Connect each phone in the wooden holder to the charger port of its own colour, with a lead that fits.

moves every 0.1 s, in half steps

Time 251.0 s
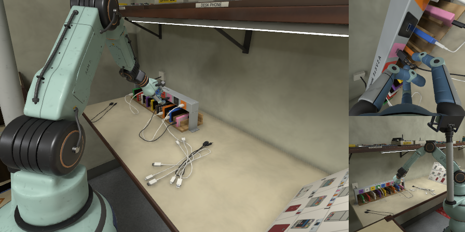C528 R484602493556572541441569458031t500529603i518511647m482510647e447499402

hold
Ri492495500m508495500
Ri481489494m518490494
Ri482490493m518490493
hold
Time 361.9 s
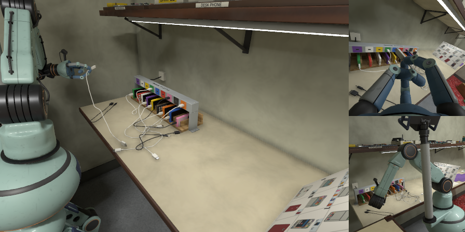C528 R387566506600498508508521403011t500529603i504498641m494497642e359499453

R443542601487492502500
R467564591482496499500
R494586578474502495500
R528602558470506493500
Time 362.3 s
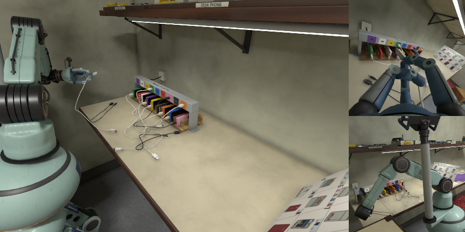C528 R382581523600498507508505400011t500529603i504498641m494497642e353517465

R556606535470510493500
R575600518472512495500
R586594509477514497500
R593584505484514499500
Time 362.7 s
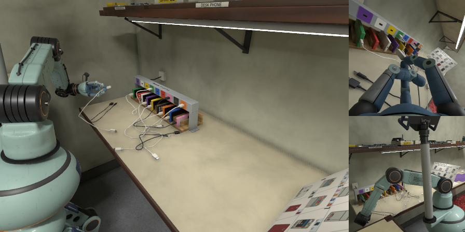C528 R399601527600495497497486401011t500529603i504498641m494497642e359537476

R598576503490516502500
R605570507497518506500
R606562511503518508500
R595548514506516508500
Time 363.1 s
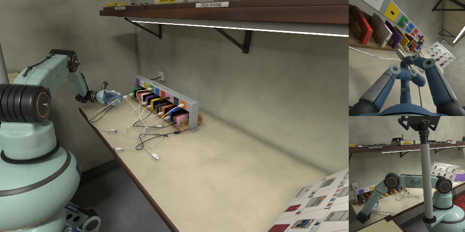C528 R421616528599498484484485403011t500529603i504498641m494497642e372551482

R579536516509514508500
R558524515507510507500
R543516514507506507500
R524508510
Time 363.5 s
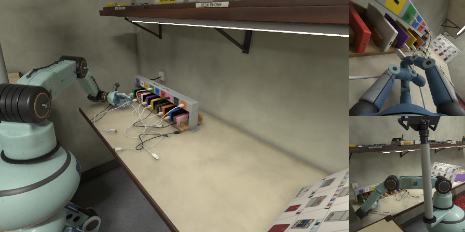C528 R433621531597505476477489403011t500529603i504498641m494497642e380558483

R509502503501500501500
R501500501
hold
hold
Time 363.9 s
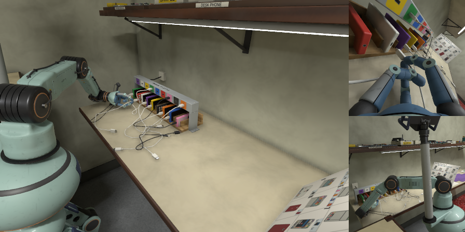C528 R433621531597505477477489403011t500529603i504498641m494497642e381559483

hold
hold
hold
hold
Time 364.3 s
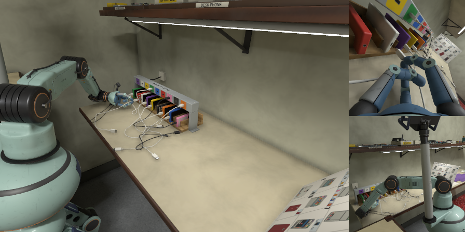C528 R433621531597505477477489403011t500529603i504498641m494497642e381558483

hold
hold
hold
hold
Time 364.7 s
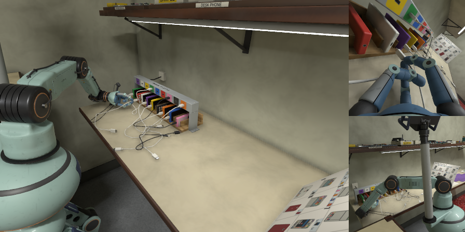C528 R433621531597505477477489403011t500529603i504498641m494497642e381558483

hold
hold
hold
hold
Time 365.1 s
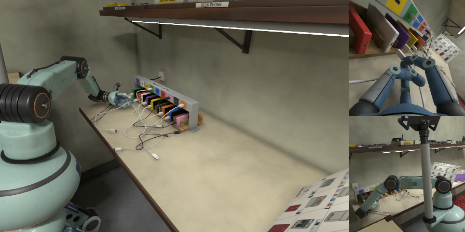C528 R433621531597505477477489403011t500529603i504498641m494497642e381558483

hold
hold
hold
hold
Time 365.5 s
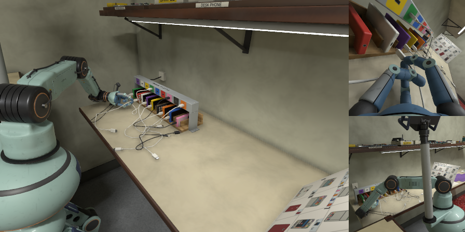C528 R433621531597505477477489403011t500529603i504498641m494497642e381558483

hold
hold
hold
hold
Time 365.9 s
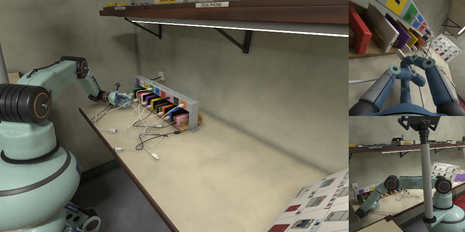C528 R433621531597505477477489403011t500529603i504498641m494497642e381558483

hold
hold
hold
hold
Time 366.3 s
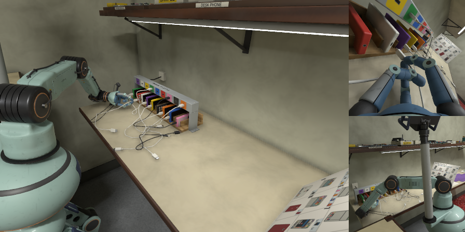C528 R433621531597505477477489403011t500529603i504498641m494497642e381558483

hold
hold
hold
hold
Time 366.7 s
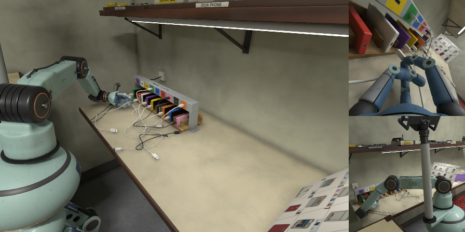C528 R433621531597505477477489403011t500529603i504498641m494497642e381558483

hold
hold
hold
hold
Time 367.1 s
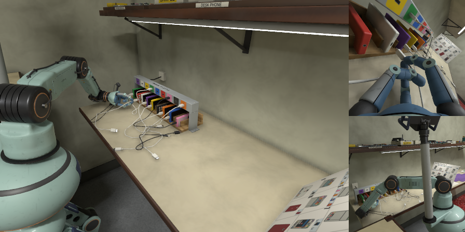C528 R433621531597505477477489403011t500529603i504498641m494497642e381558483

hold
hold
hold
hold
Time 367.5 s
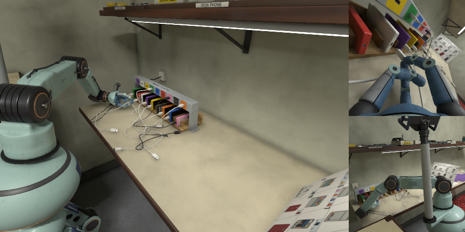C528 R433621531597505477477489403011t500529603i504498641m494497642e381558483

hold
hold
hold
hold
